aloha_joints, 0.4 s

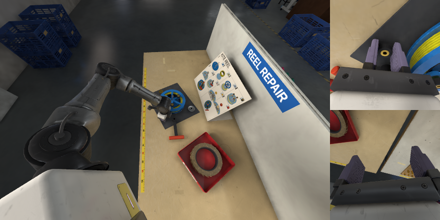R joints 104 72 -94 125 99 -95 53, 400 -340 361, 0 0 -100, 0 -100 0, 94. L joints 61 60 -99 107 64 -62 -9, 408 332 20, 0 0 -100, 89 45 0, 27. Torso joints 409. Head 52 60. Camera 200 53 741, 30 39 -87, 79 -61 0
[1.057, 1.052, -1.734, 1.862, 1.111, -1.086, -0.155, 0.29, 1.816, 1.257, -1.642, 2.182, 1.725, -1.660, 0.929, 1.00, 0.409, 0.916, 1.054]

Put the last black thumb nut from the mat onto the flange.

[1.081, 1.075, -1.720, 1.901, 1.131, -1.120, -0.148, 0.00, 1.816, 1.256, -1.642, 2.182, 1.725, -1.659, 0.930, 1.00, 0.409, 0.913, 1.053]
